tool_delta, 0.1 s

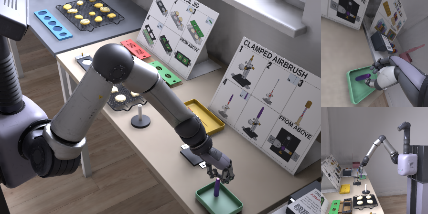R 159 892 837, 0 100 0, 92 0 -39, 23, tips 13 22 104, 20 58 105, 5 57 105, -8 34 55. Base. Camera 972, -1 61 80, 100 1 0

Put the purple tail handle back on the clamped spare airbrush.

R500500525500500500498t500501500i500499500m500500500r500500500 B500500500
